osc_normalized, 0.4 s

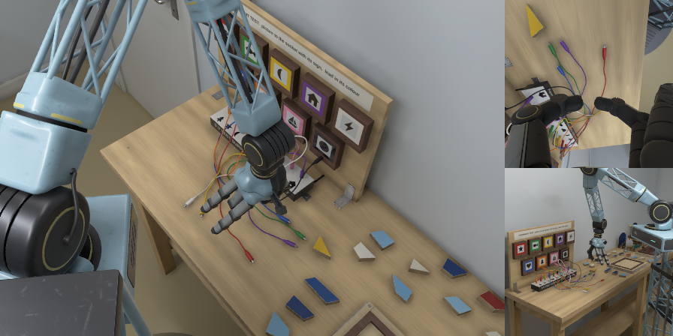R 329 -361 162, 13 6 -99, -32 95 2, 17, tips 0 -22 157, 30 121 160, 0 19 160, -30 124 157. Base. Camera -302 -284 1156, 60 -6 -80, -10 -99 0

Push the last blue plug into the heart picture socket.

[0.176, -0.331, -0.420, 0.126, -0.192, 0.287, 0.78, 0.000, 0.000, 0.000, 0.000, 0.000, 0.000, 0.000, 0.000, 0.000, 0.000, 0.000, 0.000, 0.000, 0.000, 0.000]
